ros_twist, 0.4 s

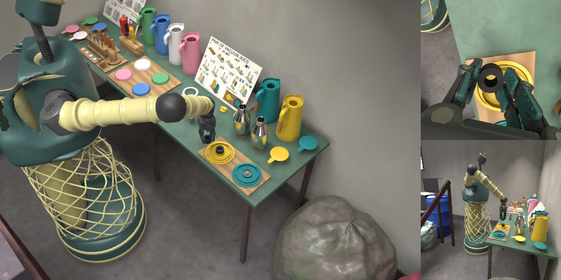R 702 -115 99, 0 0 -100, 99 13 0, 39. Base. Camera 471 -1505 1665, 12 65 -75, 98 -19 -1

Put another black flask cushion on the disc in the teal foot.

twist: {linear: {x: 0.137, y: -0.185, z: 0.006}, angular: {x: 0.00, y: -0.02, z: -0.21}}
gripper: {position: 0.036}
cmd_vel: {linear: {x: 0.000, y: 0.000}, angular: {z: 0.000}}
